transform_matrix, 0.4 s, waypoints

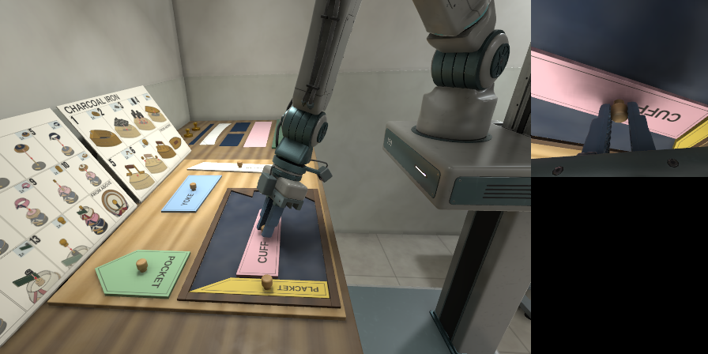R 495 212 33, 35 20 -92, -49 87 1, 17. Base. Camera 444 680 369, 9 -90 -42, -100 -9 -3
matrix: -0.802 -0.487 0.346 0.495 -0.444 0.874 0.200 0.212 -0.400 0.006 -0.917 0.033; gripper: 0.017
base: 0.000 0.000 0.000

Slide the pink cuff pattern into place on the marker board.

matrix: -0.802 -0.487 0.346 0.488 -0.444 0.873 0.200 0.213 -0.400 0.006 -0.917 0.034; gripper: 0.000
